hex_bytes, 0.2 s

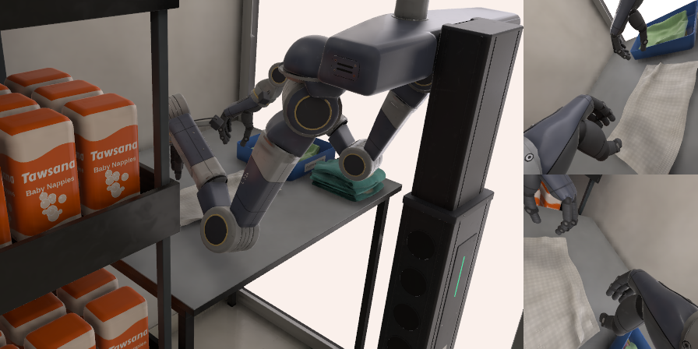R -40 641 1529, -5 100 1, -97 -5 22, 33, tips 15 23 124, 21 71 125, 4 71 125, -13 71 122, -28 74 109. L -173 650 1342, -1 100 6, 13 6 -99, 33, tips 15 -23 124, 21 -71 125, 4 -71 125, -13 -71 122, -27 -74 109. Base. Camera 1560, 2 44 90, 100 -6 0

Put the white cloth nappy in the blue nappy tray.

8928538708018106889987FE7D480280082B8038008208018008268008008228008D08068628018189929A37FE81D7FF8007D38018007CD8008007DA8007FF7DC800800800800
